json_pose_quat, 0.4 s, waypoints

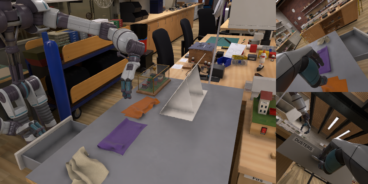R 351 -211 767, 88 -2 -48, 48 -1 88, 0, tips 23 48 152, 34 67 155, 6 67 154. L 759 67 997, 0 -1 -100, -24 97 0, 42, tips 21 -27 153, 30 -89 155, 6 -89 154. Base. Camera 1278 -839 1506, -41 80 -44, 90 44 -3
{"right": {"position": [0.351, -0.211, 0.767], "rotation": [0.366, 0.612, 0.602, 0.358], "gripper": 0.000, "thumb": [0.023, 0.048, 0.152], "index": [0.034, 0.067, 0.155], "middle": [0.006, 0.067, 0.154]}, "left": {"position": [0.759, 0.067, 0.997], "rotation": [0.002, 0.121, -0.993, 0.002], "gripper": 0.042, "thumb": [0.021, -0.027, 0.153], "index": [0.030, -0.089, 0.155], "middle": [0.006, -0.089, 0.154]}, "base": [0.000, 0.000, 0.000]}

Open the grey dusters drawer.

{"right": {"position": [0.336, -0.211, 0.769], "rotation": [0.367, 0.612, 0.603, 0.358], "thumb": [0.025, 0.072, 0.142], "index": [0.029, 0.049, 0.147], "middle": [0.006, 0.059, 0.150]}, "left": {"position": [0.758, 0.067, 0.998], "middle": [0.006, -0.090, 0.154]}}
